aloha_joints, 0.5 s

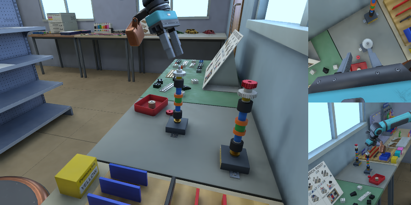R joints -45 7 93 -23 68 -113, 626 445 246, 41 -11 -91, -27 -96 0, 48. Camera 725 -127 351, -26 87 -43, 96 28 -2
[-0.783, 0.123, 1.627, -0.409, 1.192, -1.968, 0.43]

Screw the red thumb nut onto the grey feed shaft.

[-0.761, 0.224, 1.697, -0.150, 1.137, -2.046, 0.43]
